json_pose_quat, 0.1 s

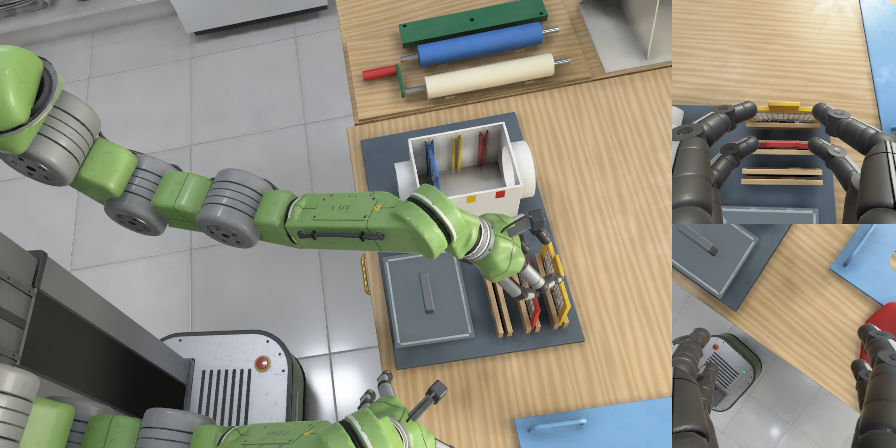R 587 -183 158, 20 28 -94, 68 -73 -7, 126, tips 18 -74 147, 18 74 147, -18 74 147, -18 -74 147. L 781 53 150, 64 8 -77, 12 -99 0, 48, tips 18 32 146, 18 -32 147, -18 -32 146, -18 32 147. Base. Camera 622 -341 1064, -14 46 -88, 99 1 -16
{"right": {"position": [0.587, -0.183, 0.158], "rotation": [0.095, -0.917, -0.358, -0.146], "gripper": 0.126, "thumb": [0.018, -0.074, 0.147], "index": [0.018, 0.074, 0.147], "middle": [-0.018, 0.074, 0.147], "ring": [-0.018, -0.074, 0.147]}, "left": {"position": [0.781, 0.053, 0.150], "rotation": [0.021, -0.938, -0.056, -0.341], "gripper": 0.048, "thumb": [0.018, 0.032, 0.146], "index": [0.018, -0.032, 0.147], "middle": [-0.018, -0.032, 0.146], "ring": [-0.018, 0.032, 0.147]}, "base": [0.000, 0.000, 0.000]}

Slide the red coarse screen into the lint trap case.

{"left": {"position": [0.781, 0.053, 0.138], "rotation": [0.020, -0.938, -0.056, -0.342], "gripper": 0.036, "thumb": [0.018, 0.025, 0.145], "index": [0.018, -0.022, 0.145], "middle": [-0.018, -0.022, 0.144], "ring": [-0.018, 0.022, 0.145]}}
